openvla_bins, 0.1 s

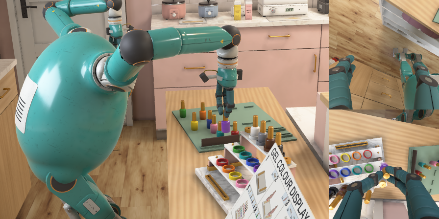R 189 5 1545, 2 91 41, -20 -39 90, 4, tips 0 -10 145, 12 11 147, -12 12 146. L -208 -236 2223, 4 94 34, 42 29 -86, 126, tips 0 75 145, 12 -74 147, -12 -74 147. Base. Camera 750, -4 -94 -34

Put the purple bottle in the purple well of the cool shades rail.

137 133 107 128 125 126 0 128 128 128 128 128 128 128 127 127 128 128 128 128 128 128 255 128 128 128 128 128 128 128 128 128 128 128 128
